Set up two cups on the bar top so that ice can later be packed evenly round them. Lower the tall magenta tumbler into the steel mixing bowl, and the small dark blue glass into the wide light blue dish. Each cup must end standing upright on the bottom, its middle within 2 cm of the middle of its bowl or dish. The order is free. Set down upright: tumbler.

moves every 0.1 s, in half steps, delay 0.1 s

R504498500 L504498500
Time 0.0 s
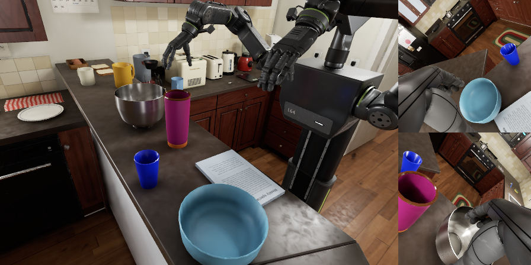C531 R483556463500600500418500443081t513490603i518589604m503590605r489590602l476588586e546522537 L545538373500600500582500557081t513510603i518411604m503411605r489410602l476412586e636501361

R510500487498500506500t500506501i500494501m500494500r500494500l500496502
R518504466494500510500t500511501i500489501m500488500r500488500l500491504
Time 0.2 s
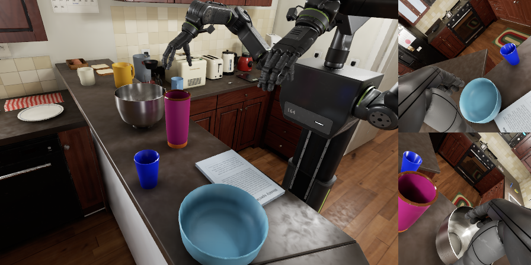C531 R483556463500600500418500443081t513490603i518589604m503589605r489590602l476588586e546522537 L545538373500600500582500557081t513510603i518411604m503411605r489410602l476412586e636501361

R529510436489500517500t500511501i500487501m500488500r500488500
R540514408486500518500t500505500i500496500m500495500r500496500l500495503
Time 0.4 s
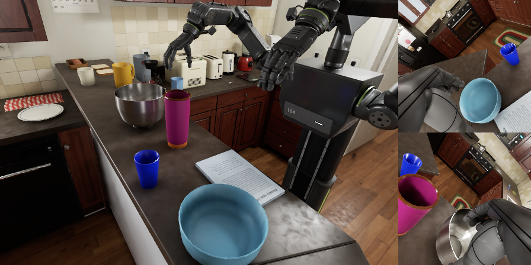C531 R484556460497600498418497443070t513498605i518580606m503581605r489581602l476581589e546521537 L545538374500600500582500557081t513510603i518411604m503411605r489410602l476412586e636501361

R547520387486500520500t500504500i500496500m500496500r500496500l501496502
R550526378486500520500t500506500i500498500m500498500e493448435
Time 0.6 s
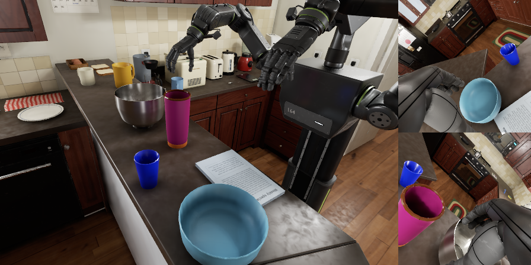C531 R487558453491599495418490443064t513501605i518577606m503578605r490578602l476579590e547519535 L545538374500600500582500557081t513510603i518411604m503411605r489410602l476412586e636501361

R547530387484498519500t501521499i500490500m500494500e480468441
R540534408484498519500t500505500i500499500m500499500e468490455
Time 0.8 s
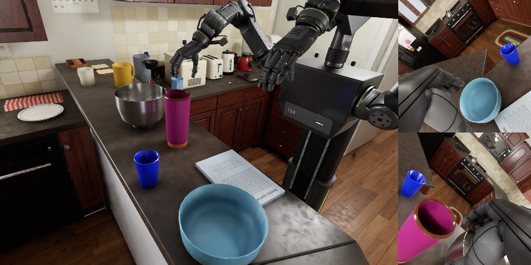C531 R490560443486599492419483444058t513505605i518575606m503576605r490576602l477577591e547514530 L545538373500600500582500557081t513510603i518411604m503411605r489410602l476412586e636501361

R531528439485498516500t500495500e470504473
R520516467m500501500
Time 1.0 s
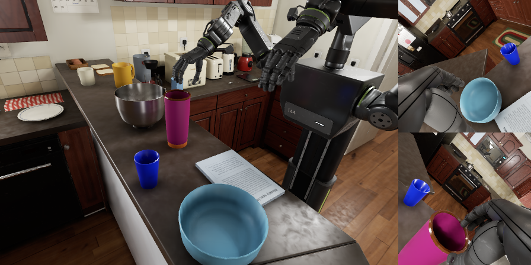C531 R493563435480597488420477444047t513513605i518571606m503574605r490575602l477576591e545512525 L545538373500600500582500557081t513510603i518411604m503411605r489410602l476412586e636501361

Rt500494500
Ri500501500
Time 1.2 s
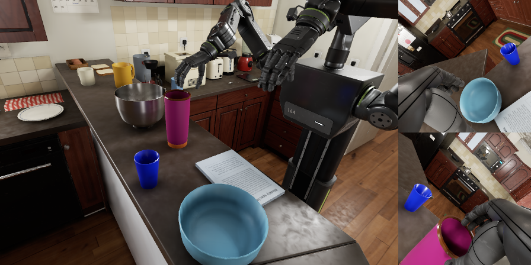C531 R494564432478596485421473445056t513505605i518574606m503575605r490575602l477576591e543512524 L545538373500600500582500557081t513510603i518411604m503411605r489410602l476412586e636501361

hold
hold
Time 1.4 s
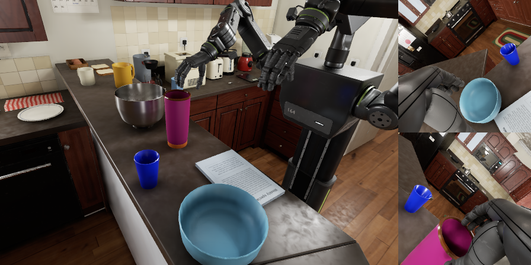C531 R494564432478596484421473445057t513504605i518574606m503575605r490575602l477576591e542513524 L545538374500600500582500557081t513510603i518411604m503411605r489410602l476412586e636501361

hold
hold
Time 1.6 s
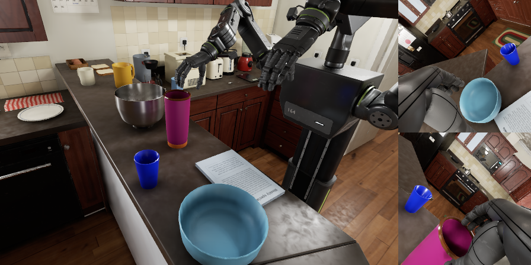C531 R494564432478596484421473445057t513504605i518574606m503575605r490575602l477576591e542513524 L545538373500600500582500557081t513510603i518411604m503411605r489410602l476412586e636501361

hold
R506498502
hold
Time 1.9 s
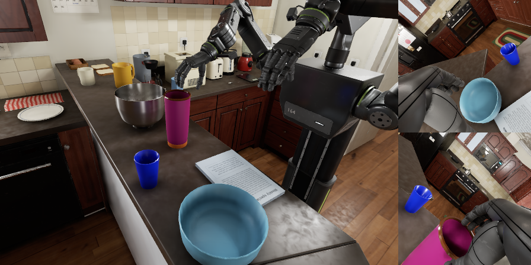C531 R494564432478596484421473445057t513504605i518574606m503575605r490575602l477576591e542513524 L545538373500600500582500557081t513510603i518411604m503411605r489410602l476412586e636501361

hold
hold
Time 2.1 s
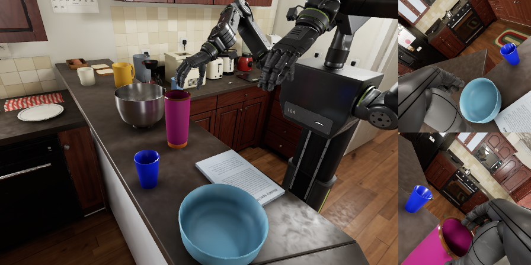C531 R494564432478596484421473445057t513504605i518574606m503575605r490575602l477576591e542513524 L545538373500600500582500557081t513510603i518411604m503411605r489410602l476412586e636501361

R503498499
hold
R503502499t500502500i500498500m500497500r500497500l500496500
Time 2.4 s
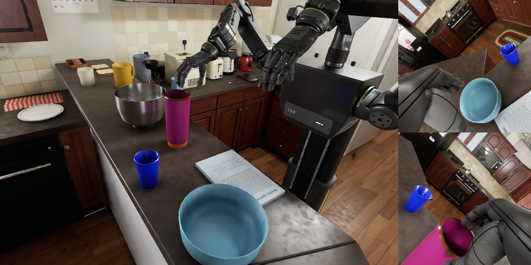C531 R495564432478596484421473445057t513504605i518574606m503575605r490575602l477576591e542513524 L545538373500600500582500557081t513510603i518411604m503411605r489410602l476412586e636501361

R503516499499500502500t500508500i500493500m500491500r500491500l500490500
R500532500t500511500i500489500m500488500r500488500l500489500
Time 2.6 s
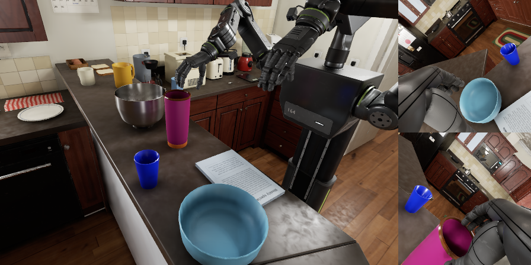C531 R494564432478596484421473445055t513505605i518573606m503573605r490574602l477573592e542513524 L545538373500600500582500557081t513510603i518411604m503411605r489410602l476412586e636501361

R500546500t500501500i500497500m500499500r500495500l500497500
R500552500t500509499i500496499m500498499r500495500l500497500
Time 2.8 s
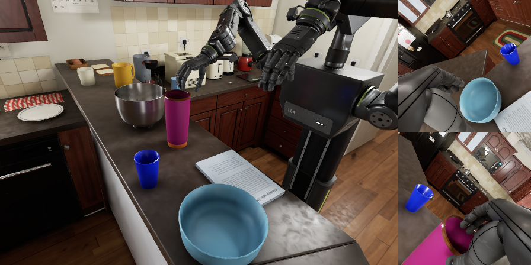C531 R494567432477596484421472445041t513512605i518566606m503565605r490566602l477566592e542513523 L545538373500600500582500557081t513510603i518411604m503411605r489410602l476412586e636501361

R502550501t500501500i500496500m500497500l500497500
R502540501t500504500i500495500r500495500l500495500
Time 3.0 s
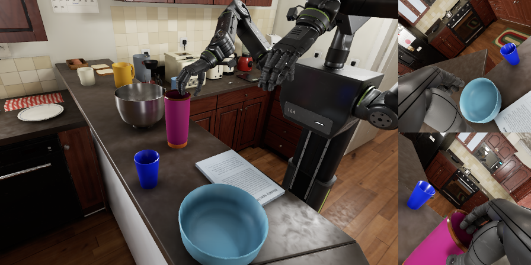C531 R494571432477596484421472445039t513514605i518565605m503566605r490564602l477565592e540514523 L545538373500600500582500557081t513510603i518411604m503411605r489410602l476412586e636501361

R504526500t500504500i500495500m500495500r500495500l500495500
R504512500i500494500m500495500r500495500l500495500
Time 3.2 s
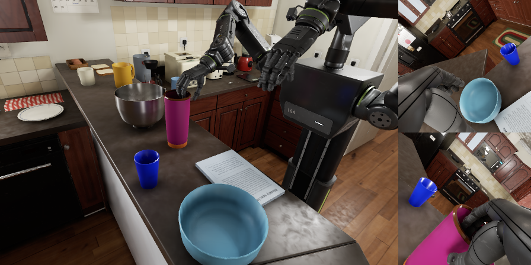C531 R494575432477596484421472445035t513515605i518562605m503563605r490561602l477562592e538516523 L545538373500600500582500557081t513510603i518411604m503411605r489410602l476412586e636501361

Rt500505500i500495500m500495500r500495500l500495500
Rt500504500i500495500m500495500r500495500l500495500
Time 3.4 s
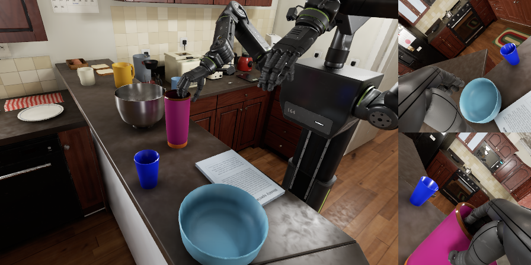C531 R494576432477596484421472445028t513518605i518559605m503560605r490558602l477559592e537516523 L545538373500600500582500557081t513510603i518411604m503411605r489410602l476412586e636501361

Rt500504500i500494500m500495500r500495500l500495500
Rt500505500i500494500m500495500r500495500l500495500
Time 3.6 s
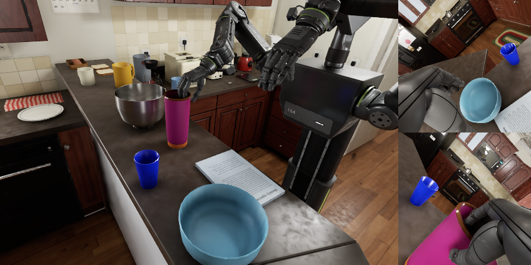C531 R494576432477596484421472445023t513521605i518556605m503557605r490555602l477556592e537516522 L545538373500600500582500557081t513510603i518411604m503411605r489410602l476412586e636501361

Rt500505500i500494500m500495500r500494500l500495500
Rt500505500i500494500m500495500r500494500l500501500
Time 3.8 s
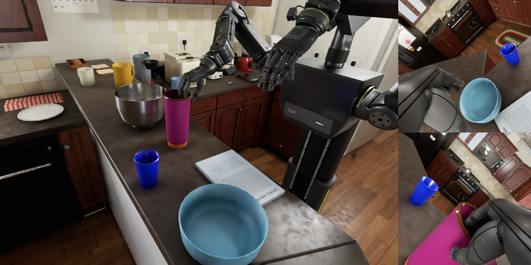C531 R494576432477596484421472445016t513524605i518552606m503553605r490552602l477553592e537516522 L545538373500600500582500557081t513510603i518411604m503411605r489410602l476412586e636501361

Rt500505500i500494500m500495500r500494500l500502500
Rt500505500i500494500m500495500r500494500l500502500
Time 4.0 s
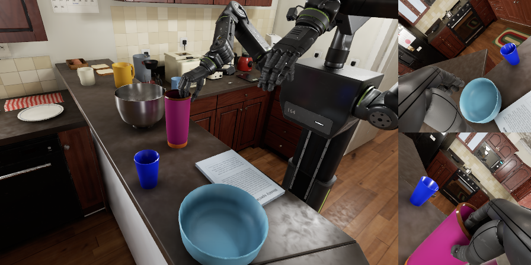C531 R494576432477596484421472445010t513527605i518548606m503550605r490548602l477553592e537516522 L545538373500600500582500557081t513510603i518411604m503411605r489410602l476412586e636501361

Rt500505500i500494500m500495500r500495500
Rt500505500i500498499m500495500
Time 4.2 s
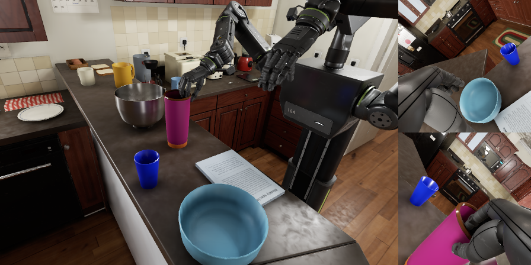C531 R494576432477596484421472445005t513529605i518546606m503547605r489545603l477554592e537516522 L545538373500600500582500557081t513510603i518411604m503411605r489410602l476412586e636501361

Rt500505498i500495498m500499499r500497499
Rt502521491i499488495m500496497r500496499l500499500
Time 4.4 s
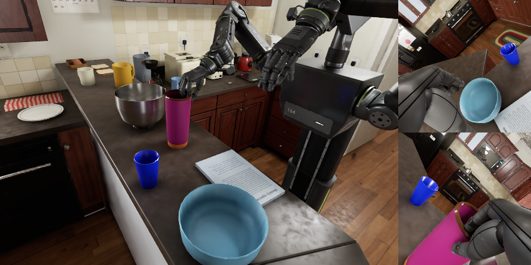C531 R494576432477596484421472445003t513529606i518544606m503544605r489543603l477554592e537516522 L545538373500600500582500557081t513510603i518411604m503411605r489410602l476412586e636501361

Rt504534481i498483491m500494495r501495498l500498500
Rt504532484i498487493m500495497
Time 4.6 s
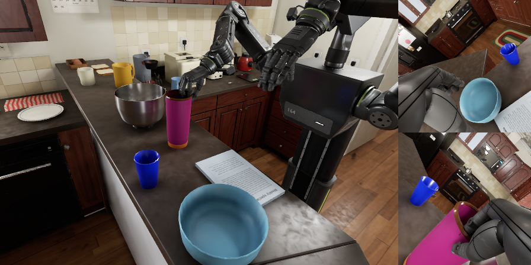C531 R494576432477596484421472445001t513529605i518542605m503543603r489542603l477554592e537516522 L545538373500600500582500557081t513510603i518411604m503411605r489410602l476412586e636501361

Rt503528486i498488494m500498499r501495498
Rt502526487i497485493l500498499
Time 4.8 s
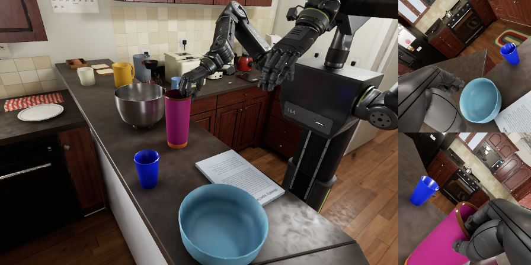C531 R494576432477596484421472445000t515532604i519543606m503541602r490542603l477553592e537516522 L545538373500600500582500557081t513510603i518411604m503411605r489410602l476412586e636501361

hold
Rt500526487r501495497
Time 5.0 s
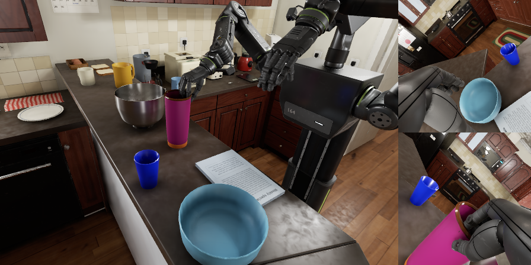C531 R494576432477596484421472445000t515532604i520543606m503541602r489542603l477553591e537516522 L545538373500600500582500557081t513510603i518411604m503411605r489410602l476412586e636501361

hold
hold
hold
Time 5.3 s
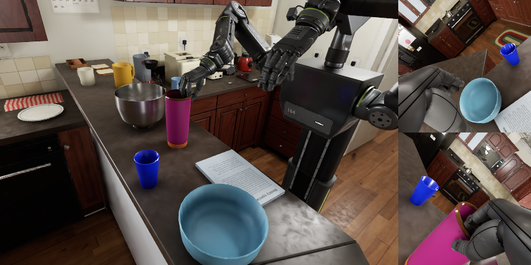C531 R494576432477596484421472445000t515532604i520543606m503541602r489542602l477552591e537516522 L545538373500600500582500557081t513510603i518411604m503411605r489410602l476412586e636501361

hold
R504496501
hold
Rt499526487i496484492m501498499l501500500
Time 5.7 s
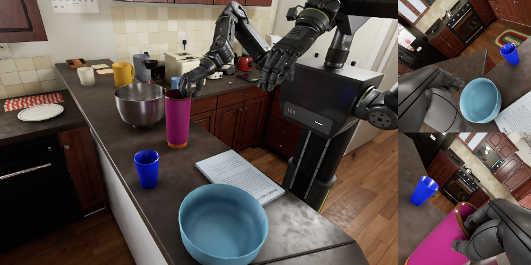C531 R494576432477596484421472445000t515532604i520543606m503541602r489542602l477552591e537516522 L545538373500600500582500557081t513510603i518411604m503411605r489410602l476412586e636501361

hold
hold
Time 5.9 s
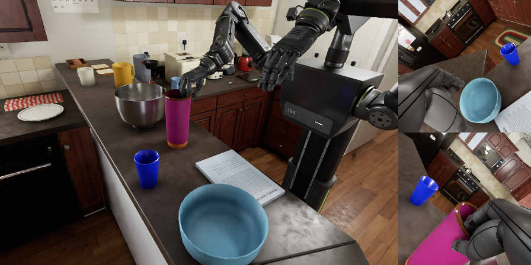C531 R494576432477596484421472445000t515532604i519544606m503541602r489542602l477552591e537516523 L545538373500600500582500557081t513510603i518411604m503411605r489410602l476412586e636501361

R504472501
R502446501
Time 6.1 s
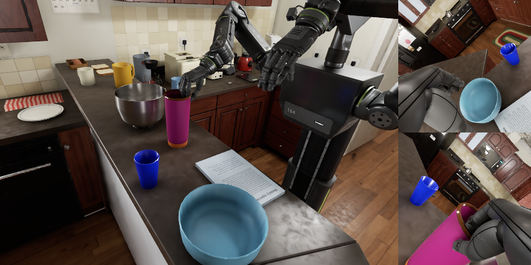C531 R494576432477596484421472445000t514532604i517544606m504541602r489542602l478552591e537516523 L545538373500600500582500557081t513510603i518411604m503411605r489410602l476412586e636501361

R499410504
R497386507t500527486i499483492m500497498l499500500
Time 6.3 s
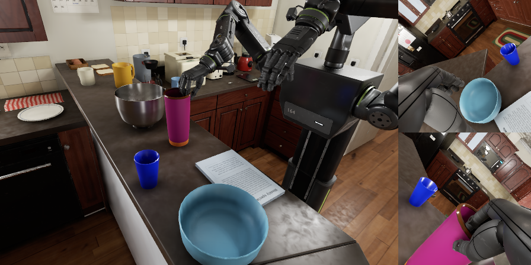C531 R494573432478596484421472445000t514532604i517544606m504541602r489542602l478552591e539515523 L545538373500600500582500557081t513510603i518411604m503411605r489410602l476412586e636501361

R493368512t501530484i499481491m500496498
R490362515t502533481i499479489m500495497r501494497
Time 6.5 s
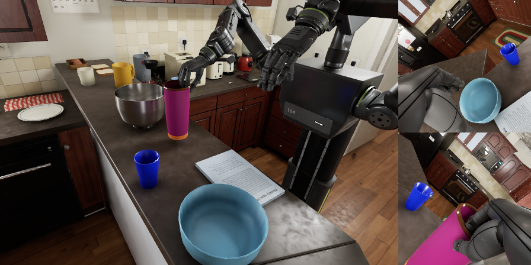C531 R493565432477596484421472445000t514532604i517544606m504541602r489542602l477552591e542513524 L545538373500600500582500557081t513510603i518411604m503411605r489410602l476412586e636501361

R484364519t502534479i498478488l501499500
R474370528t502533480
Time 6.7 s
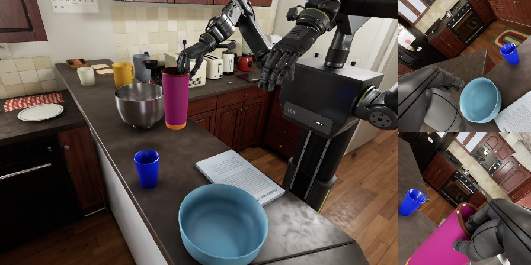C531 R492554434477596484421472445000t514533604i517544606m504541602r489542602l477553591e545511525 L545538373500600500582500557081t513510603i518411604m503411605r489410602l476412586e636501361

R455388543
R436408559
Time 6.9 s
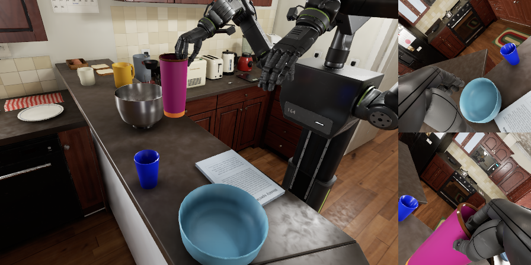C531 R490543435478596484421472445000t514533604i517544606m504541602r489542602l477552591e547511526 L545538373500600500582500557081t513510603i518411604m503411605r489410602l476412586e636501361

R419440574
R409464584
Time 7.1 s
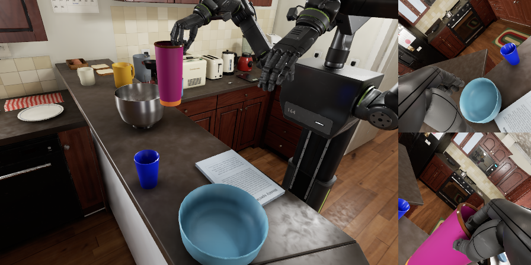C531 R485535439478596484421473445000t514533604i517544606m504541602r489542602l477552591e546512527 L545538373500600500582500557081t513510603i518411604m503411605r489410602l476412586e636501361

R404484591
R401494592
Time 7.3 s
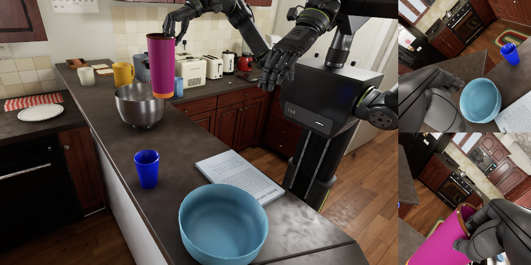C531 R478532446478596484421473445000t514533604i517544606m504541602r489542602l477552591e544515528 L545538373500600500582500557081t513510603i518411604m503411605r489410602l476412586e636501361

R402504590 L504500500
R409512584
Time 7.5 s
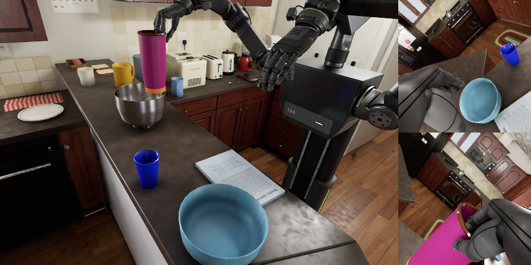C531 R470531453478596484421473444000t514533604i517544606m504541602r489542602l477552591e541519530 L545538373500600500582500557081t513510603i518411604m503411605r489410602l476412586e636501360

R429526566
R452538546
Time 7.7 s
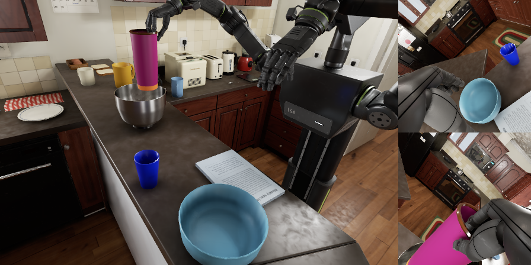C531 R461532460478596484421473444000t514533604i517544606m504541602r489541602l477552591e539522531 L545538374500600500582500557081t513510603i518411604m503411605r489410602l476412586e636501360

R475532525
hold
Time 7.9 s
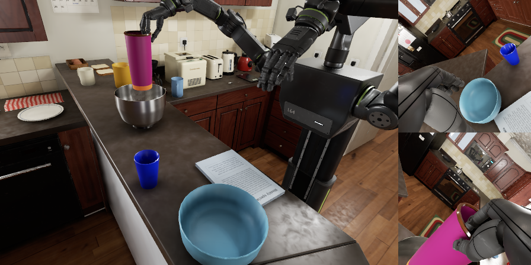C531 R456535465478596484421473445000t514533604i517544606m504541602r489541602l477552591e537525532 L545538373500600500582500557081t513510603i518411604m503411605r489410602l476412586e636501360

Rt501533480m500494497l500499500
hold
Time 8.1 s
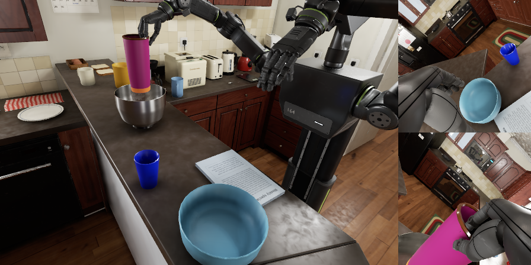C531 R454537467478596484421473445000t514533604i517544606m504541602r489541602l477552591e537526532 L545538373500600500582500557081t513510603i518411604m503411605r489410602l476412586e636501360

hold
hold
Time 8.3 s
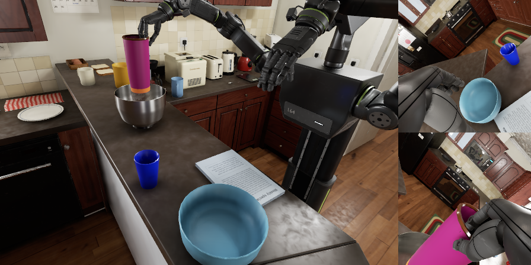C531 R454538467478596484421472445000t514533604i517544606m503540602r489541602l477552591e536526532 L545538373500600500582500557081t513510603i518411604m503411605r489410602l476412586e636501360

hold
R504522500499500502500
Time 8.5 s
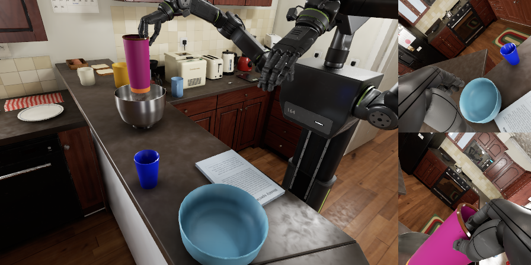C531 R454538466477596484421472445000t514533604i517544606m503540602r489541602l477551591e536526532 L545538373500600500582500557081t513510603i518411604m503411605r489410602l476412586e636501360

R505550498
R503588497497500501500
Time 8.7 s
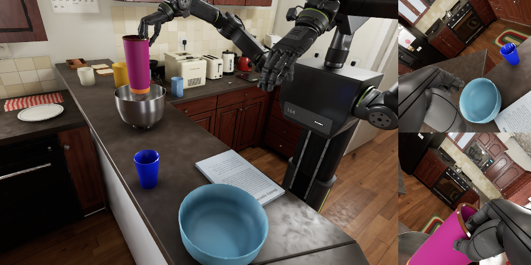C531 R454539466477596484421472445000t514533604i517544606m503540602r489541602l477551591e536527533 L545538373500600500582500557081t513510603i518411604m503411605r489410602l476412586e636501360

R503616497t500533480r502494497l501499500
R503630497
